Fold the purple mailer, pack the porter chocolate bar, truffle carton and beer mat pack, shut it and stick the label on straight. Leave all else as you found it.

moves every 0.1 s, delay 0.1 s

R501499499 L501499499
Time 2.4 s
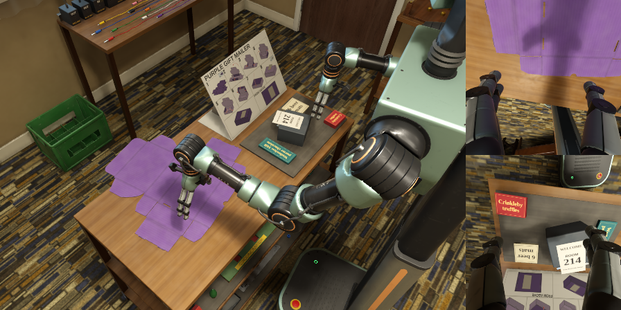C550 R588758533500600500449500414126t500425646i512574647m488574647e664701508 L468758423500600500551500586126t500575645i512426647m488426647e536712382

Lt500502499i500498499m500498499
Lt500510494i500490495m500490495
Lt500519488i500480489m500480489
Lt500522483i500476484m500476484
Lt500517485i500481486m500481486
Lt500510491
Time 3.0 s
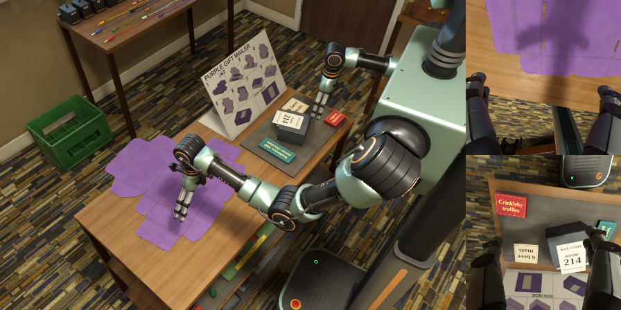C550 R588758533500600500449500414126t500425646i512574647m488574647e664701508 L468758423500600500551500586126t500595632i512405634m488405634e536712382

Li500495496m500495496
hold
hold
Rt500498499i500503499m500503499
Rt500490494i500510495m500510495
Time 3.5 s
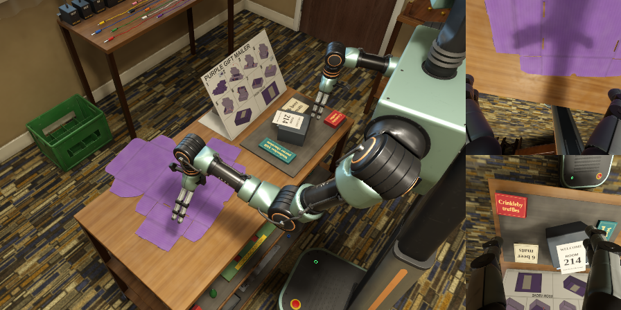C550 R588758533500600500449500414126t500425646i512574647m488574647e664701508 L468758423500600500551500586126t500602626i512397628m488397628e536712382

Rt500481487i500520488m500520488
Rt500477483i500524484m500524484
Rt500482485i500519486m500519486
Rt500490491
Ri500505496m500505496
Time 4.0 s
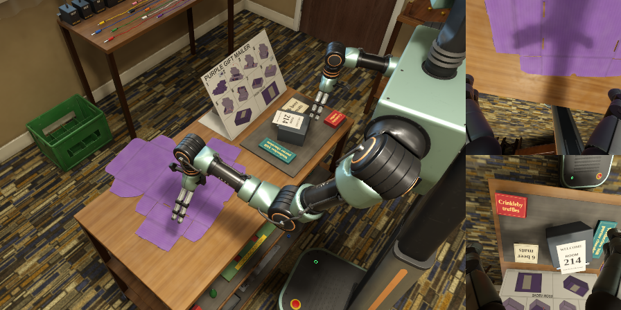C550 R588758533500600500449500414126t500400628i512599631m488599631e664701508 L468758423500600500551500586126t500602626i512397628m488397628e536712382

hold
Rt500500501i500499500m500499500 Lt500499501i500501501m500501501
R488498497499508500500t500509508i500488507m500488507 L504498500502510500500t500491508i500511507m500511507
R469496493497521499500t500512510i500487508m500487508 L511496503504524501500t500488510i500514509m500514509
R455495490496529498500t500512510i500487509m500487509 L516496505506535501500t500488510i500512508m500512508
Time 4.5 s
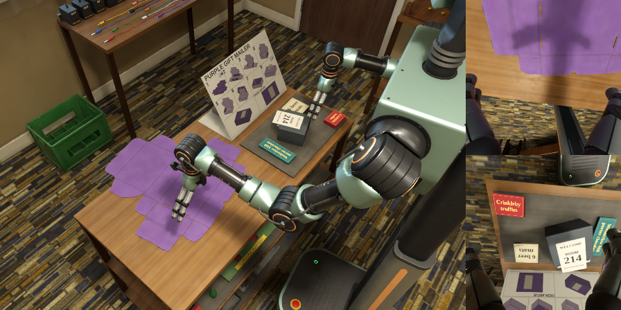C550 R585758532500600498443499418126t500402630i512594634m488594634e662702507 L469758423500600501559499581126t500598630i512403633m488403633e536712382

R451495488496532497500t500503502i500499500m500499500 L517496506506538501500t500492506i500510507m500510507
R452495488496532497500t500510505i500493503m500493503 L517495505506538501500t500494505i500507505m500507505
R451494488495532497500t500506504i500496503m500496503 L518494506507539502500t500495502i500504502m500504502
R453495489496531498500t500503502i500498502m500498502 L518495506507538501500t500487507i500510505m500510505
R453495490496531498500t500500501i500499502m500499502 L518495506506537501500t500498501i500501501m500501501
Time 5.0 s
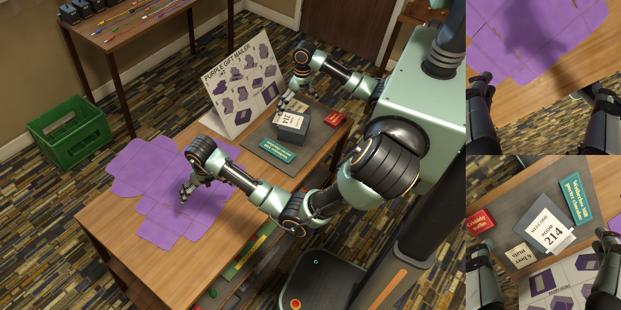C550 R559756527502599489407497462126t500415639i512584640m488584640e629716496 L478755427502599513597495525126t500585639i512416641m488416641e543715380

R452495490496532498500t500505503i500495502m500495502 L518494507506538501500
R452495490496532498500t500517508i500486506m500486506 L517494507506539501500
R452495489496533498500t500503502i500497502m500497502 L513496505505530501500i500499499m500499499
R453495489495532498500t500495498i500504499m500504499 L507498502
R466495492497524499500i500507497m500507497 L502499499501503500500
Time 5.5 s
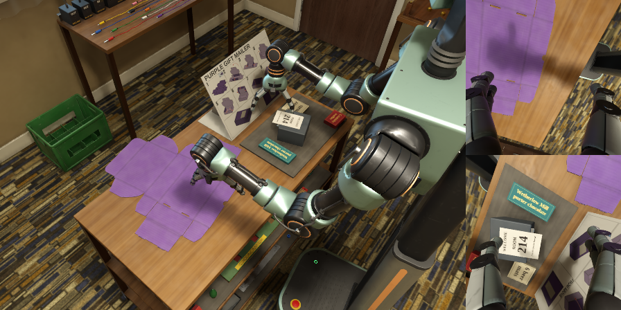C550 R534754522498598481402501519126t500423644i512577644m488577644e604713492 L486753430509598519594498466126t500584640i512417642m488417642e547717380

R483497496499512500500 L501499499
hold
hold
R503499499
hold
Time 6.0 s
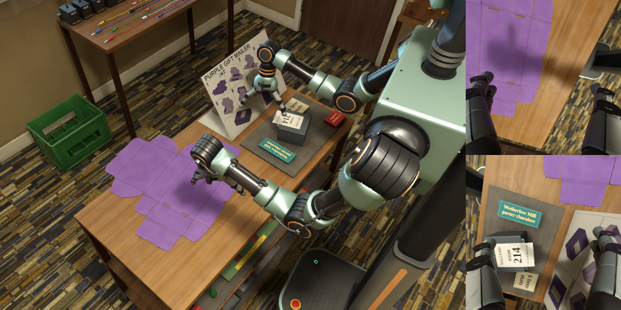C550 R527753521495598480406502534126t500416640i512583641m488583641e596710491 L486753430509598519594498466126t500584640i512417641m488417641e547717380

hold
L500499498
hold
hold
hold
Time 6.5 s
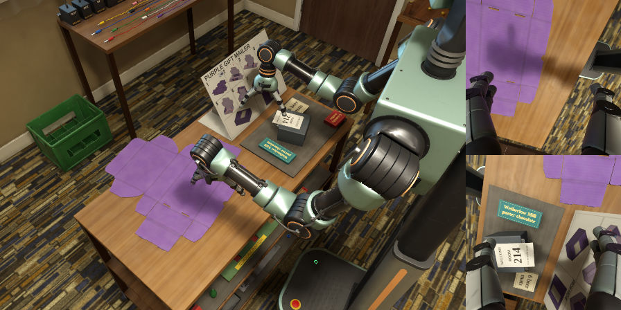C550 R527753520495598480406502534126t500416640i512583641m488583641e597710491 L486753430509598519594498466126t500584640i512417641m488417641e547717380

B500501500
L501499500 B502508497
B504519492
B507533487
B510545483
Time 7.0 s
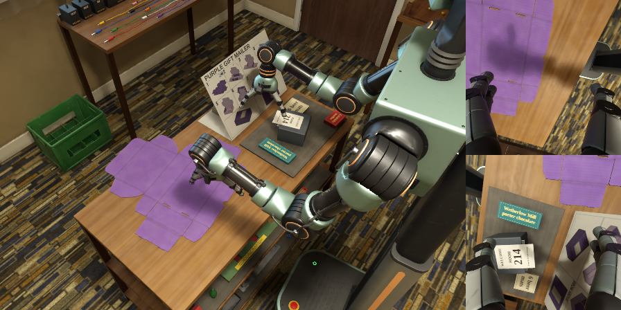C550 R526753519494598480407502536126t500416640i512583641m488583641e595710489 L484753430509598518593498464126t500584640i512417641m488417641e544717378

B512553480
B514560477
B514564475
B515565474
B514562475
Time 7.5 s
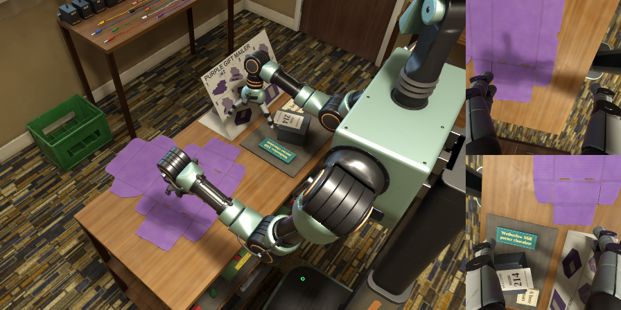C550 R513753503493598480410502543126t500416640i512583641m488583641e582710470 L464753417511598518590498457126t500584640i512417641m488417641e523717363

B513554478
B511548481
B508537486
B505524491
B502510496
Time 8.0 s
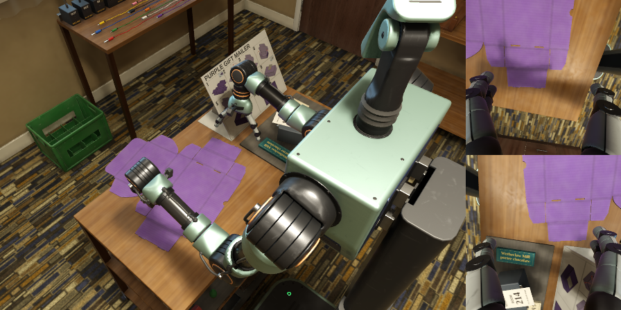C550 R502753491492598481413503549126t500416640i512583641m488583641e567710452 L447754409513598517587497451126t500584640i512417641m488417641e500717350

hold
hold
hold
hold
hold
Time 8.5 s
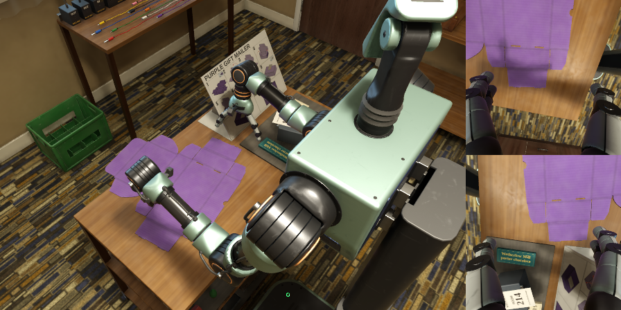C550 R503753492492598481413502549126t500416640i512583641m488583641e566710450 L448753409512598517587498451126t500584640i512417641m488417641e499717349

hold
hold
R502499500
hold
hold
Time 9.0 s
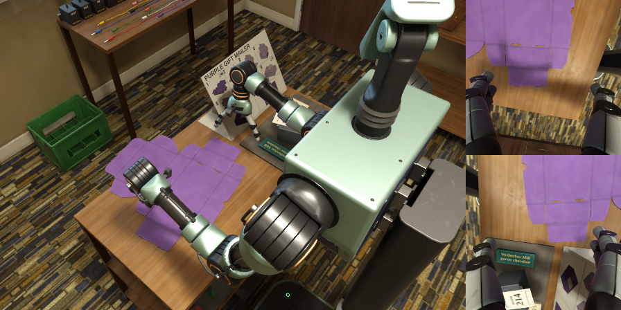C550 R502753491492598481413502549126t500416640i512583641m488583641e566710450 L447753409512598517587498451126t500584640i512417641m488417641e498717349

R500501499 L500501499
R500506499e499506501 L500507499e499507501
R501514499e499515501 L500515499e499516501
R501523499e499522500 L501523499e499522501
R501527500e499522500 L501526500e500522500
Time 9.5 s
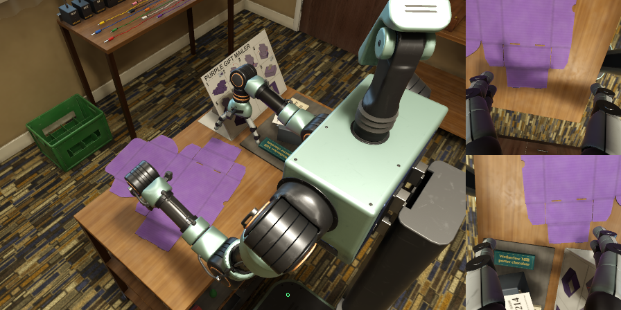C550 R502758491492598481413502549126t500416640i512583641m488583641e566713450 L447758409512598517587498451126t500584640i512417641m488417641e498720349

R501525499e499521500 L501524499e500521500
R501521499e499521500 L501521499e499521500
R500518499e498520501 L500518499e498521501
R500518499e498521501 L501518499e498521501
R501514499e498520502 L501514499e498520502
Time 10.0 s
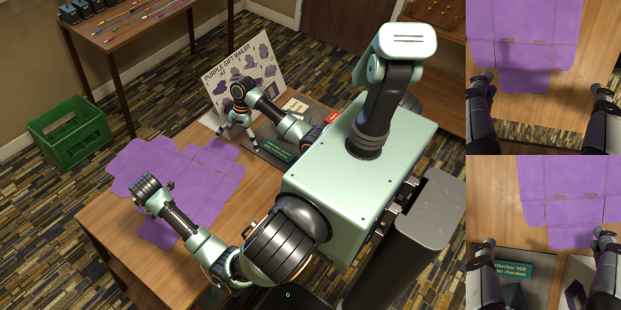C550 R502770491492598481413502549126t500416640i512583641m488583641e566724450 L447770409513598517587497451126t500584640i512417641m488417641e499731349

hold
hold
hold
R501500499 L501501499
hold
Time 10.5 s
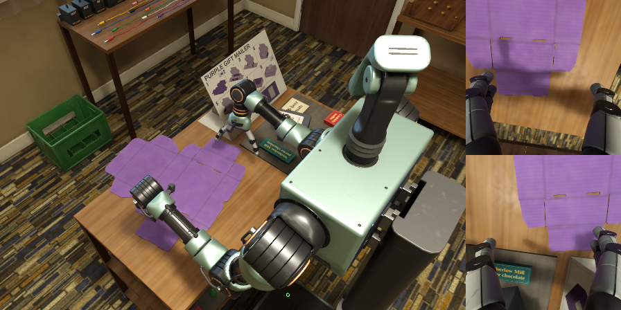C550 R502773491492598481413502549126t500416640i512583641m488583641e566729450 L447773409512598517587498451126t500584640i512417641m488417641e498736349

R498502499 L500503499
R486516494497500501500 L497516493
R475531490495500503500 L494532488
R473537488495500503500 L493538487
R478536491496500502500 L494537489
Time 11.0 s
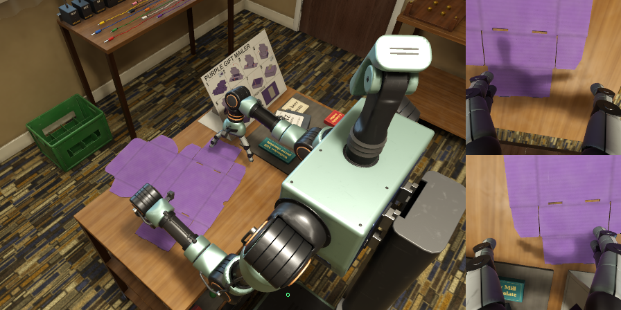C550 R495782489490597476413503549126t500416640i512583641m488583641e562728450 L445782406513598517587497451126t500584640i512417641m488417641e498737346

R488532495 L498532494
R497527498 L500527497
R501516499 L501515499
L502507498
Lm500504502
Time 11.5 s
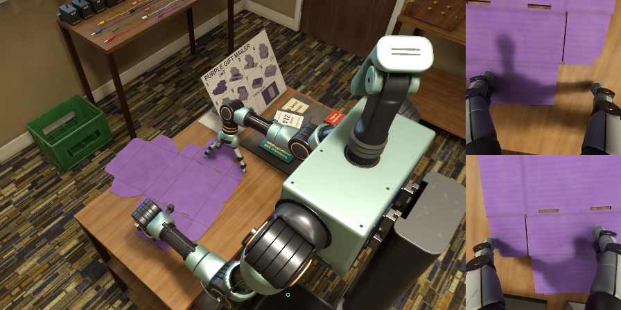C550 R490794487487596474413502549126t500416640i512583641m488587639e557724451 L444794404511598518587499451126t500584640i512417641m488413639e498738343

Rm500495503
R503503498m500494503 L501503498m500506504
R514504488498502499500 L509503490498501498500m500507504
R527504476497503499500m500494504 L517503481498502498500
R536502468497504498500m500491505 L523503475498503497500m500510505
